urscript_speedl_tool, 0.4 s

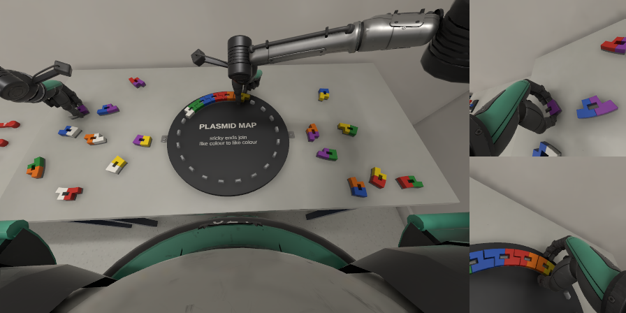R 22 413 431, 0 100 0, 25 0 97, 40, tips 15 19 125, 23 74 126, 6 74 125, -10 41 63, -22 40 57. L -508 426 378, 0 100 0, 52 0 -85, 25, tips 15 -27 124, 24 -67 125, 6 -66 125, -10 -41 59, -21 -40 54. Base. Head -2 58. Camera 443, 0 90 44, 100 0 0

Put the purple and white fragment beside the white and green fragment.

speedl(in_tool([0.000, -0.002, -0.029, 0.00, 0.00, 0.00]), a=5) # right
rq_move(134) # right
set_thumb([0.000, -0.008, 0.000]) # right
set_index([0.000, 0.009, 0.000]) # right
set_middle([0.000, 0.010, 0.000]) # right
set_ring([0.000, 0.000, 0.008]) # right
set_little([0.002, 0.000, 0.003]) # right
speedl(in_tool([-0.001, 0.002, -0.029, 0.00, 0.00, 0.00]), a=5) # left
rq_move(228) # left
set_thumb([0.000, 0.000, 0.000]) # left
set_index([0.000, 0.000, 0.000]) # left
set_middle([0.000, 0.000, 0.000]) # left
set_ring([0.000, -0.002, -0.005]) # left
set_little([-0.001, -0.003, -0.004]) # left
set_base([0.000, 0.000, 0.000])
set_head([0.00, 0.00])
